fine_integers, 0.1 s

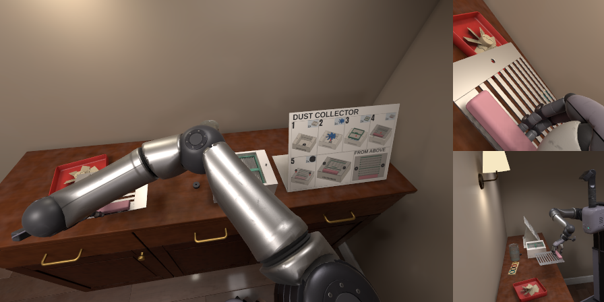R 521 109 996, 6 -2 -100, 93 -36 6, 19, tips 13 22 104, 19 54 106, 5 54 105, -8 35 47. Base. Head -33 46. Camera 119 -44 1485, 58 -39 -72, -55 -83 0
52124,10906,99607,25506,17526,616,1924,1259,2192,10418,1939,5357,10551,468,5395,10519,-819,3511,4702,0,0,0,-5845,7983

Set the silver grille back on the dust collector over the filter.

50079,4246,100316,25627,17311,458,477,1502,4607,9547,1775,4014,10054,502,4256,10006,-818,3558,4702,5,15,-1,-5839,7981
